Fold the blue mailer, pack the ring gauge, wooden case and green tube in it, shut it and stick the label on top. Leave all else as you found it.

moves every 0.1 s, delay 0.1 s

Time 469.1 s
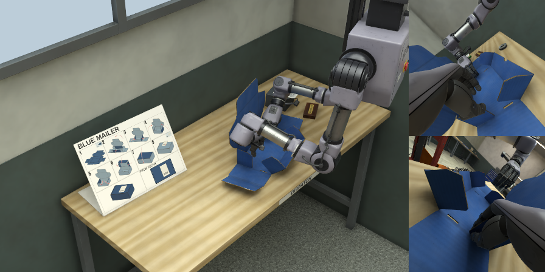C535 R575862755487598486461482410000t515540623i521552625m505552624r489552622l471553609e651801740 L553838696509597524458526413029t515476624i522431625m505431625r487431622l467430609e608804633

L503496497
L501500501
hold
hold
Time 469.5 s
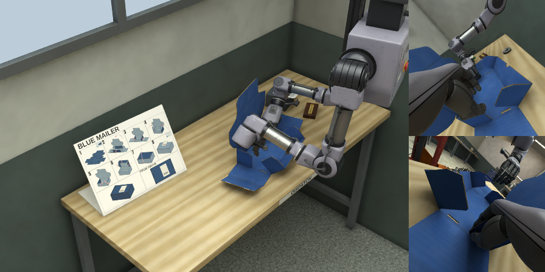C535 R575862755487598486461482410000t516540623i521552625m505552624r489552621l471553609e651801740 L554837695511596525460527412029t515476624i522431625m505431625r487431622l467430609e609804630

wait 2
Lt504498501i500496500m500499500
Lt528485498i502477500m500488503r500495501l500499500
Lt547465485i505454493m500466503r498474502l498490500
Rt503521491i499482491m500492496 Lt546448468i507437476m500436490r496454496l494474495
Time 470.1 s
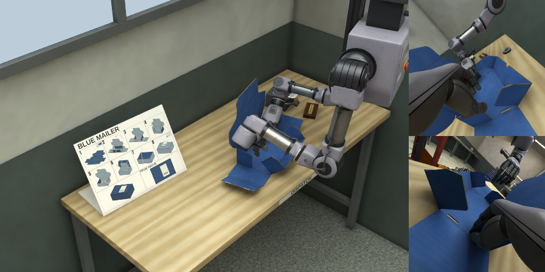C535 R575862755487598486461482410000t516540623i521552625m505552624r489552621l471552609e651801740 L554837695511596525460527412031t524472625i523424626m505428626r487430622l467430609e609804630

Lt519441457i505455476m500437480r494442483l491459485
Lt493452464i503476482m500454476r495452476l492462480
Lt486473481m500479484l494475482
Lt492491494i501494494m500491491r499490490
